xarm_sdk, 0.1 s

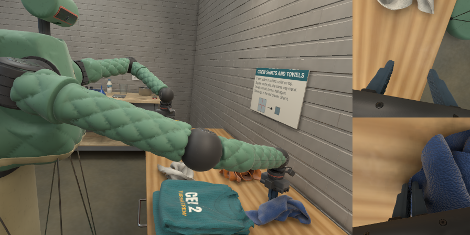R 1011 -170 820, 3 -6 -100, 33 -94 7, 5. L 570 298 1002, 0 0 -100, -100 1 0, 60. Base. Camera 418 -908 1387, 17 95 -24, 98 -16 7
right.set_servo_cartesian([1011.0, -169.9, 819.6, 176.0, -0.2, 19.3])
right.set_gripper_position(36)
left.set_servo_cartesian([570.5, 297.9, 1001.7, -179.8, 0.0, -90.6])
left.set_gripper_position(464)
base.move(0.0, 0.0, 0.0)

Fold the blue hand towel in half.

right.set_servo_cartesian([1008.1, -167.7, 841.2, 176.0, -0.3, 19.3])
right.set_gripper_position(46)
left.set_servo_cartesian([570.9, 297.7, 1001.5, -179.8, -0.1, -90.6])
